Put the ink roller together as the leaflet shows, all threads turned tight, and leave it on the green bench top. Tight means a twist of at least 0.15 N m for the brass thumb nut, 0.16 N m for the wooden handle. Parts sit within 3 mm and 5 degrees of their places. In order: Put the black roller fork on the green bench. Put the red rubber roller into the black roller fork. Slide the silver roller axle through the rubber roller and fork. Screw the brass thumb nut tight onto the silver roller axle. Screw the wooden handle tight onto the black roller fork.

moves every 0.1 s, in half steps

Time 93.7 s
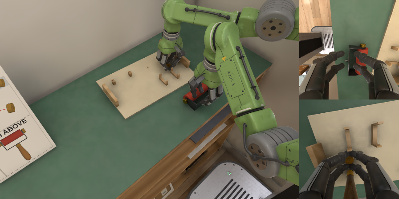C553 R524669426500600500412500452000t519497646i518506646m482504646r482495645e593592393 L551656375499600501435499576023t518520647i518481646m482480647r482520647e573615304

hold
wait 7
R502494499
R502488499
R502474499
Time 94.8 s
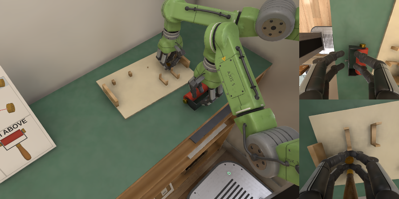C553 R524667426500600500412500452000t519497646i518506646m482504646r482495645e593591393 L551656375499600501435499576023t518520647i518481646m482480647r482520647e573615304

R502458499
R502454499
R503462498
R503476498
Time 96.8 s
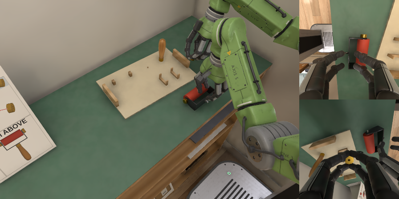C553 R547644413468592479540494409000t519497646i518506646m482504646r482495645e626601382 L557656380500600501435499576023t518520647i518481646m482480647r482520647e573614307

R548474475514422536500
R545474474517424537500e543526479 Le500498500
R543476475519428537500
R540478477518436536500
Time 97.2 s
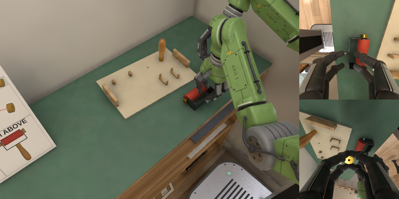C553 R556639408457585471580521443000t519497646i518506646m482504646r482495645e637606377 L557656380499600501435499576023t518520647i518481646m482480647r482520647e573614307

R531482482514452529500
R521488488508468518500
R510494494505482509500
hold
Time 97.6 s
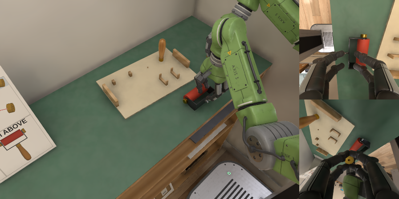C553 R559636406453582467586534462000t519497646i518506646m482504646r482495645e640608374 L557656380499600501435499576023t518520647i518481646m482480647r482520647e573614307

hold
hold
hold
hold
R500500496
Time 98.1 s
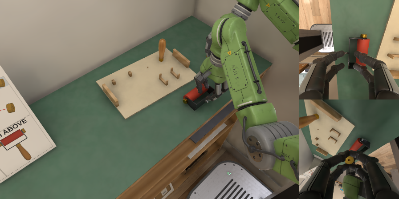C553 R559636406453582467586534462000t519497646i518506646m482504646r482495645e640608374 L557656380499600501435499576023t518520647i518481646m482480647r482520647e573614307

hold
hold
hold
hold
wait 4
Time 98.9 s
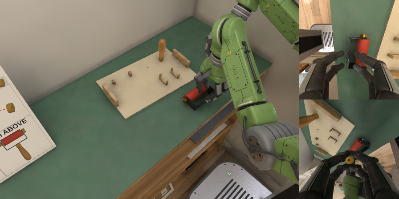C553 R559636405453582467586534462000t519497646i518506646m482504646r482495645e640608374 L557656380499600501435499576023t518520647i518481646m482480647r482520647e573614307

L501510497t500497500i500502500m500502500r500498500
L501520497t500496499i500504499m500505499r500495499
L501532497501500502500t500491497i500511496m500512496r500488496
L502540499t500497500i500503500m500504500r500496500
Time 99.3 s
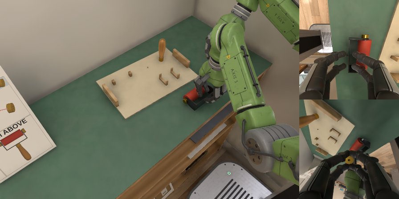C553 R559637405454582467586534462000t519497646i518506646m482504646r482495645e640608374 L557662380499600501435499576010t518513645i518487644m482488645r482512645e573616306

L502536499t500497501i500502501m500503501r500497501
L501522497t500498501i500500502m500501502r500499502
L501510497t500496501i500503501m500503501r500497501
Lt500495500i500504500m500505500r500495500
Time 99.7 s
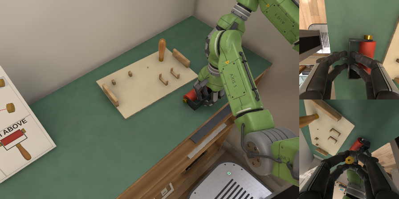C553 R559636405454582467586534462000t519497646i518506646m482504646r482495645e640608374 L557666380499600501435498576006t518510647i518488646m482489647r482511647e573618305

L502500499t500495500i500504500m500505500r500495500
Lt500495500i500505500m500505500r500495500
Lt501500500m500501500r500498500
Lt500498499i500501500m500503499r500498499
Lt500489494i500514493m500516492r500485492
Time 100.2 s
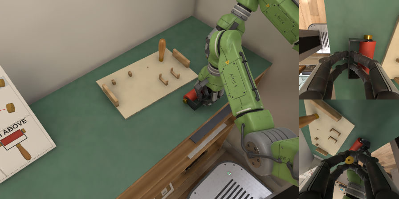C553 R559637405454582467586534462000t519497646i518506646m482504646r482495645e640608374 L557666380499600501435498576001t518508647i518491647m482491647r482508647e573618305

Lt500479489i500526484m500529483r500472483
L497496499t500474484i500534477m500536475r500464476
L494490501500502500500m500535476r500465477
L483486507500508500500t500476485r500466477
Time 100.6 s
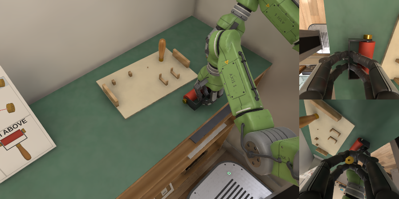C553 R559637405453582467586534462000t519497646i518506646m482504646r482495645e640608374 L556666380499600501436499577000t518505646i518493646m482493646r482506646e573618306

L470488513499512498500
L466496513501512497500
L471500510504510495500
L482498501509506488500
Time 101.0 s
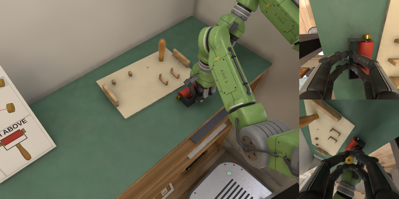C553 R559637406454582467586534462000t519497646i518506646m482504646r482495645e640608374 L550665383502600501442500582000t518505646i518493645m482494646r482506646e571618310

L489494493515502482500
L490490487516500477500
L488488488519498473500
L486488487521498472500
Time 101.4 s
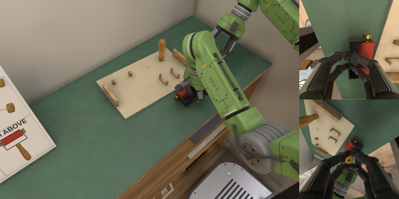C553 R559636405453582467586534462000t519497646i518506646m482504646r482495645e641608374 L548663382518597513443500582000t518505646i518493645m482493646r482506646e571618307

L486488487522500471500
R492500491 L486490487522500471500
R482502481501498502500 L486490487520500470500
R467504468502494503500e495498499 L485492486520500470500
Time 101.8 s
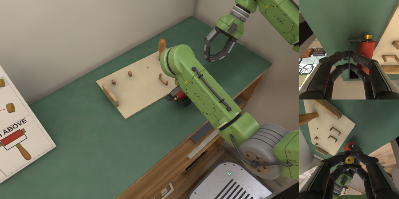C553 R557637404453582467586534463000t519497646i518506646m482504646r482495645e640608374 L545661380539588528443500582000t518505646i518493645m482493646r482506646e570618306

R456506461504494502500e490500499 L483494487521500472500e496494500
R456510461504494502500 L483496487521500472500
R464518466 L483498487520500470500
R472522477501498502500 L483500487520500470500
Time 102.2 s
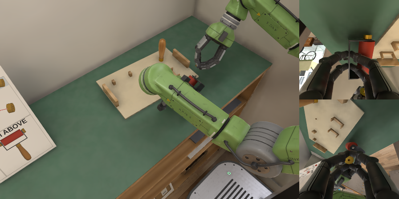C553 R548640396454582467587536467000t519497646i518506646m482504646r482495645e638609374 L542659378556572540443500582000t518505646i518493645m482493646r482506646e568617306

R481522483 L486502487519500473500
R488518488501500502500 L489500490514500480500
R496512493 L493500492509500488500
R500504496 L497500495503500494500
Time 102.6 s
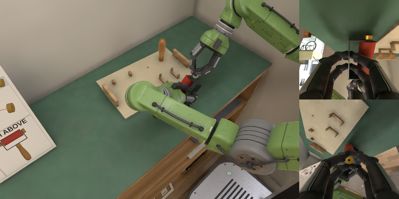C553 R545644394454582467587536468000t519497646i518506646m482504646r482495645e637611374 L539658376566558547442499582000t518505646i518493645m482493646r482506646e564617307

L499502498501500497500
L502502499
hold
hold
